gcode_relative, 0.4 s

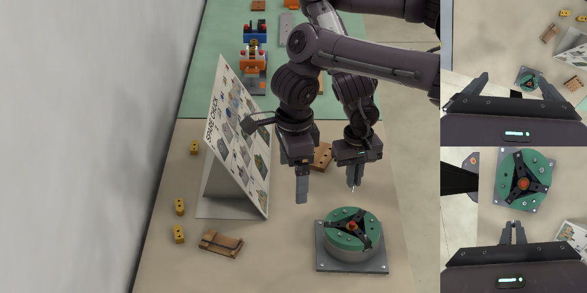R 294 -126 143, 0 0 -100, 100 6 0, 8. L 506 80 367, 0 0 -100, 0 -100 0, 110. Base. Camera 757 979 1161, -10 -79 -61, -98 16 -5

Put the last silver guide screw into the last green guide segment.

T1 G91 G1 X-10.1 Y80.8 Z-0.6 A-0.3 B0.1 C22.8 S0.4
T2 G91 G1 X-0.1 Y1.7 Z0.0
